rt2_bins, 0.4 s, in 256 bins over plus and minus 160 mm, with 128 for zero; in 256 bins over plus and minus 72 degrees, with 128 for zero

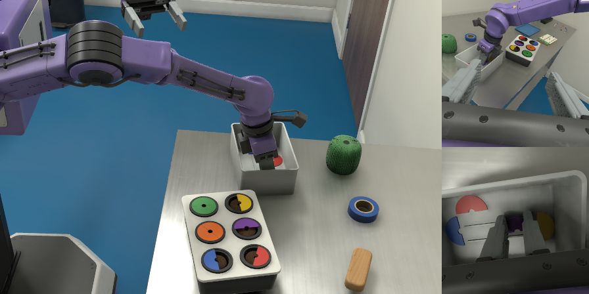R 655 -184 22, 26 4 -97, 15 -99 0, 24. L 408 27 256, 46 -85 -25, -87 -49 5, 94. Camera 496 -1205 869, 4 79 -61, 100 -1 5

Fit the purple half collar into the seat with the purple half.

0 127 130 128 128 128 126 190 128 128 128 128 128 128 0
